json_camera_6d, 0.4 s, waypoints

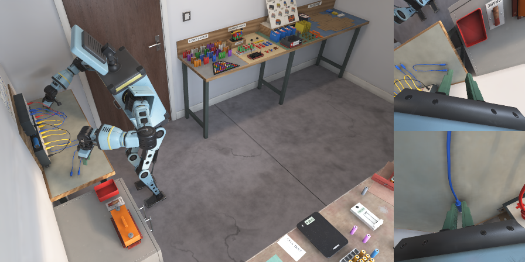R -1184 -167 2296, -43 63 64, -8 68 -73, 11. L -611 163 1605, -24 69 68, -11 68 -73, 30. Base. Camera 1432, -2 -73 -68
{"right": {"position": [-1.184, -0.167, 2.296], "rotation": [0.897, 0.367, 0.246, -0.080, 0.682, -0.727], "gripper": 0.011}, "left": {"position": [-0.611, 0.163, 1.605], "rotation": [0.964, 0.251, 0.090, -0.108, 0.678, -0.727], "gripper": 0.030}, "base": [0.000, 0.000, 0.000]}

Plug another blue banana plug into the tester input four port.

{"right": {"position": [-1.178, -0.219, 2.228], "rotation": [0.900, 0.340, 0.272, -0.038, 0.683, -0.729], "gripper": 0.000}, "left": {"position": [-0.611, 0.163, 1.605], "rotation": [0.964, 0.251, 0.090, -0.108, 0.678, -0.727], "gripper": 0.030}, "base": [0.000, 0.000, 0.000]}
